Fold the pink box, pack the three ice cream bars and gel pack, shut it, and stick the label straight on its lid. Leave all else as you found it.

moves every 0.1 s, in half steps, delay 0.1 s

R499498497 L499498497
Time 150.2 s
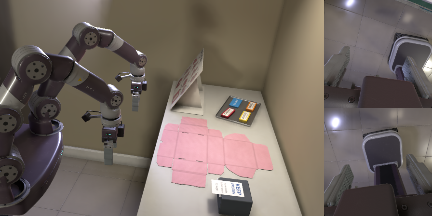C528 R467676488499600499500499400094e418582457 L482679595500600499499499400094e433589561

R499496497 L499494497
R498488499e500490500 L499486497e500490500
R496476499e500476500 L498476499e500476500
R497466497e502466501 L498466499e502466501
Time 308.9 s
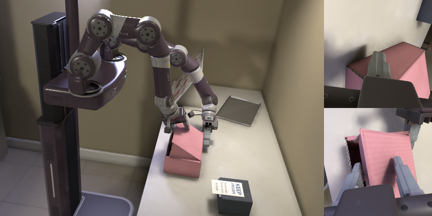C528 R535688560540582541592463485054e493573535 L568707561492562422489421439000e527621615

R492516501
R494510501
hold
hold
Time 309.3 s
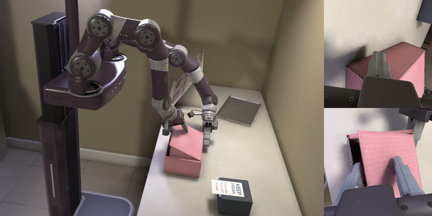C528 R534690560541582541591462485054e492576536 L568707561492562422489421439000e527621615

R489508506501502508516
R480516513501502516531
R476520512503500517500
R476522508502500511504
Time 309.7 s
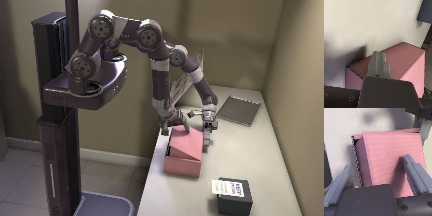C528 R532692561536584541593468484086e493576537 L568707561492562422489421439000e527621615

R479524505501500506500
R486524502
R490522500
R494518501
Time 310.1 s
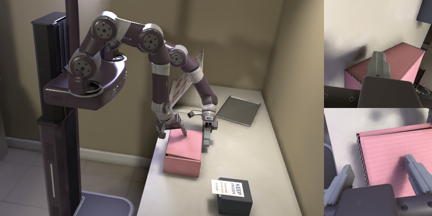C528 R529697562533585542594471484090e495580537 L568707561492562422489421439000e527620615

R496512501
hold
hold
hold
R494488501 L517478519
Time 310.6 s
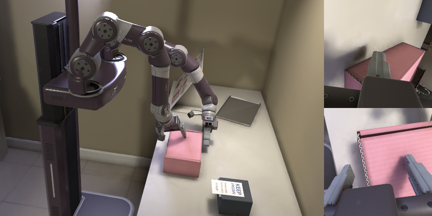C528 R529699562533585542594471484090e496582537 L568707561492562422489421439000e527620615

R491474503 L534458540
R493464503 L526442551504498499500
R494464497500500500497 L510432552511496496500
R506468463496506497500 L496428548514500490500
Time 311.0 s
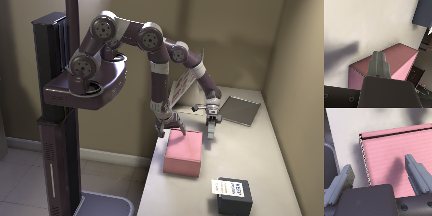C528 R528694562533585542594472484089e493576537 L573698570494563423490423437000e529609621

R518474426491510492500 L485434540515508484500
R523476409489512490500 L480450525514522478500
R523476407488514488495 L476468510511534471500
R523478407488516486500 L476482500510544465500
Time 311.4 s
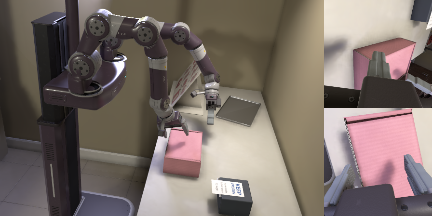C528 R531689549539585535592467479087e491572530 L571686577497571429477431432000e528594623

R523480407486516486497 L474486496510548463500
R524482405483518483500 L473488493508550465500
R524484405481518483497 L473488493508550465500
R524486405479518480500 L473490493508548463500
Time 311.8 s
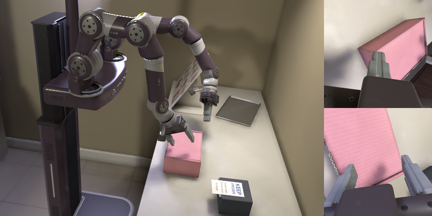C528 R536685529552583522585454473079e485571522 L566683576493576436438447443000e525587620

R526490405475520478500 L474488496508548463500
R526490405472522475500 L474488496508548465500
R524490405470524473500 L475488494508548465500
R524490405470524473500 L475490494508548465500
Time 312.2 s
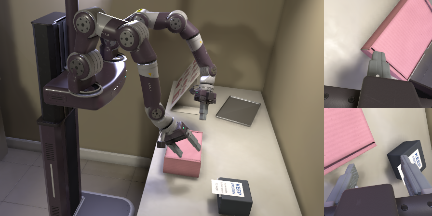C528 R542683509566575501572437471076e480575518 L561681575494582443409472469000e522580616

R522492404470522473500 L474490496508548465500
R522492404470520473500 L474488496508548463500
R519492412472518473500 L477490494507544467500
R509494445481512483500 L484492497505528481500
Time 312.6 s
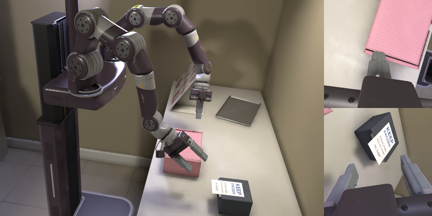C528 R548681488578558476553419477076e479584514 L555679574498587450400500504000e517574613

hold
R498496500 L498498502500502498500
L498500502500500500500
hold
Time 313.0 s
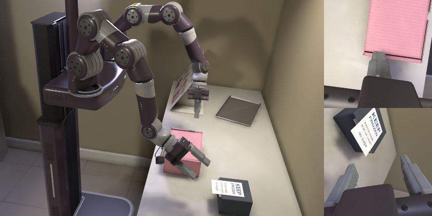C528 R549681481580550467546413481076e479588512 L554678573500588452402509517000e515572612

L500498502
R504510503496498489484e515524492
R513532510490494472500
R516548515486492461477
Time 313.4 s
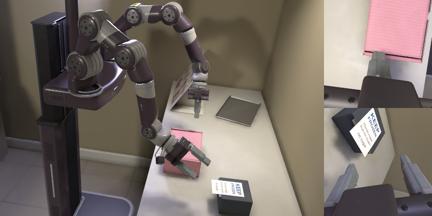C528 R550681481582547467543412483068e480590511 L554678573500588452402509517000e515572612

R515550517484492459500
R516546515486492461488
R518538511487494466500
R521530508490496472500
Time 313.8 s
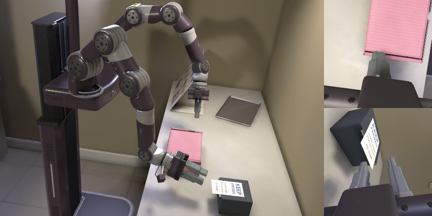C528 R555692483593518469517402494033e484615510 L554678573500588452402508517000e515572612

R528520501495496481500
R534514493496498489496
R538508490497500493500
R532504493499500496470
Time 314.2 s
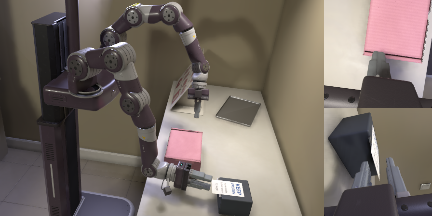C528 R562698483596501470501400500029e486633510 L554678573500588452402508517000e515572612

hold
hold
R500498500
hold
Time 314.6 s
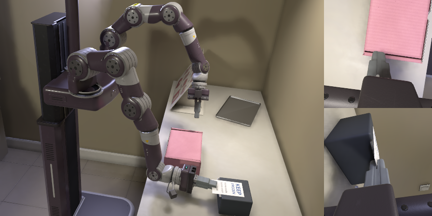C528 R565698482596500470500400500000e486635510 L554678573499588452402508517000e515572612

hold
hold
hold
R500486502
R498464502
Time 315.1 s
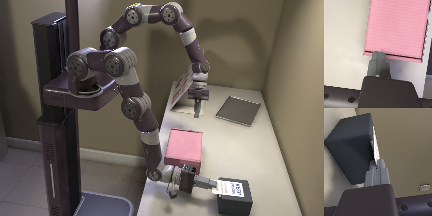C528 R565697482596500471500400500000e487634510 L554678573499588452402508517000e515572612

R493446503
R485432506502500502500
R479436519501500506500
R471454542501500506500
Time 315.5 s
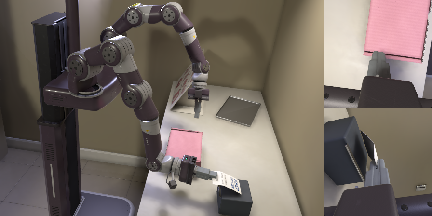C528 R563685484595503470503400499000e486619511 L554678573499588452402508517000e515572612

R467472564501502504500 L498498486500498502500
R465482579499502504500e511464546 L497498455501496506500e502504490
R461490587499500504500 L495496434502496511500
R459494589499500504500e521476560 L494496426502496511500e498508473
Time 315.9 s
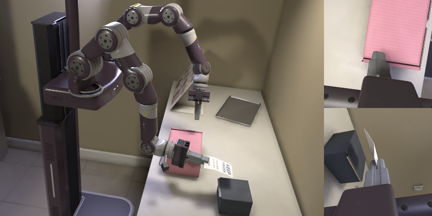C528 R556681497595507469507400499000e486611518 L553678567497588453401505515000e515573609

R459494591499502504500 L495496444501496508500
R459494591499502504500e518486578 L496496473e498508486
R458498592501502504500
R460500593501502504500
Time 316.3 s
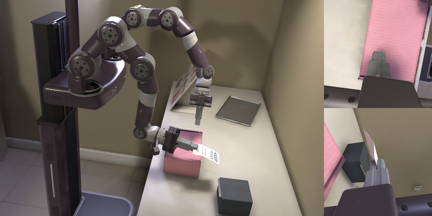C528 R546680519594512468512401498000e490605538 L553678557494588454401500513000e515575602

R458502592499500504500
R459504591499500504500
R459504591501502504500
R459506591501502504500
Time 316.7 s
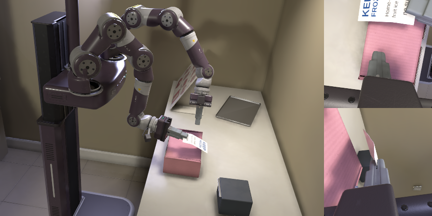C528 R539681536593514467515401498000e486604553 L553678557494588453401500513000e515575602

R466504569499502504500
R482502534500500502500
hold
hold
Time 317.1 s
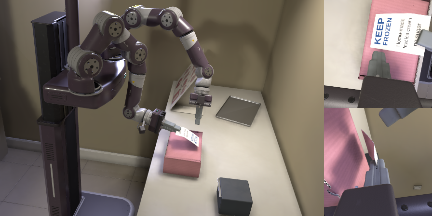C528 R533682548593516467517401498000e479604567 L553678557494588453401500513000e515575602

hold
R498498502
hold
L494498501
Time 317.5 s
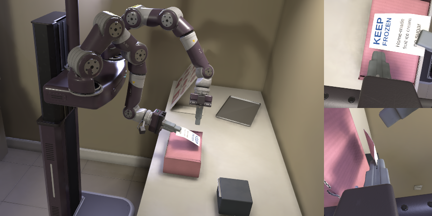C528 R533682547593517467517401498000e479604567 L553678557494588453401500513000e515575602

hold
hold
R490522500
R484548501 L497500495
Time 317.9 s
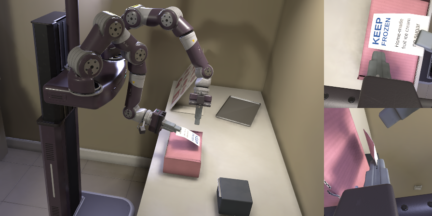C528 R533684548593516467517401498000e479606568 L552678557494588453401500513000e514575602

R479554503 L494514473
R481548503 L492528450
R488528500 L491534442
L491536442
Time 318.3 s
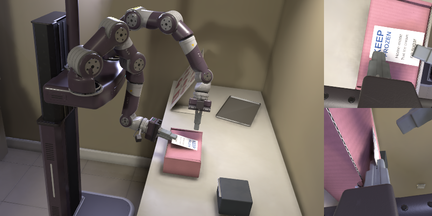C528 R530694548593516466516401498000e478616570 L551683548493588453401499513000e515581596

L493542454
L495546471
L496542485
L499532494
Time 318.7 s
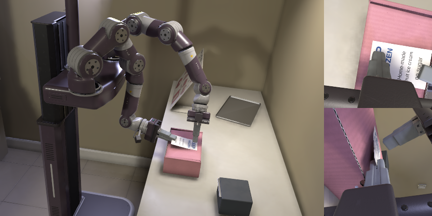C528 R530694548593516467517401498000e478616570 L550692541493588454401499513000e515588592

L498516500
L498506502500500498500
hold
hold
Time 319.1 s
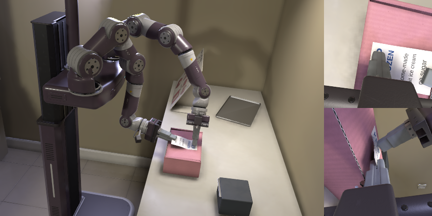C528 R530694548593516467517401498000e478616570 L550694541494588453401500513000e515591591

R496498499500500500510
R496498499500500500509
hold
hold
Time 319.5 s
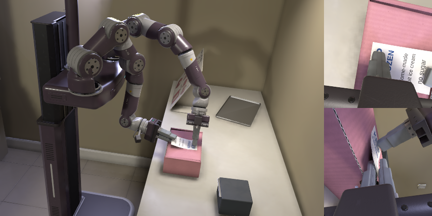C528 R529693548593517467517401498008e478616570 L550694541494588453401500513000e515591591

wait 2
R500500500
Re509502508
Re516502515
R488498496
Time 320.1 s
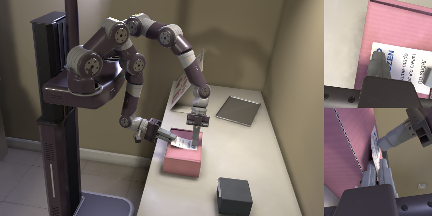C528 R529694548593517467517401498008e479616571 L550694541494588453401500513000e515591591

R468496485
R464494458
R478490425
R495486406500500502508 L491500503
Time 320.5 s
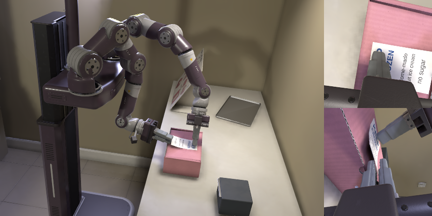C528 R524693541593517467517401498008e481616566 L550694541494588453401500513000e515591591

R504482401501500506500 L477488504
R510480402500500510515 L469484503
R512476403502502512500 L471494503
R516474403502502514512 L477508504
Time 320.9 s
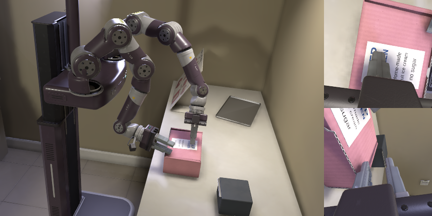C528 R526690523592522467522403497027e489611546 L547692541494588453401500513000e514587591

R520474404501500516500 L489512502
R516478426502500514500 L489504502
R506488464 L481486503
L473484506
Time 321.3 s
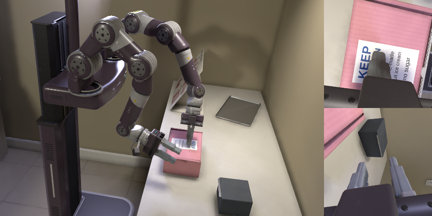C528 R529685503589533467533406495039e489598519 L544694542494588454401500513000e513588591

L472496508
L481508505
L491514503
L492504501
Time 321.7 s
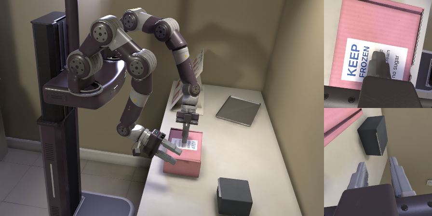C528 R529685502588533467534406495039e489598518 L539693542494588454401500513000e511585590

L481486503
L473482506
L473494506
L481510503
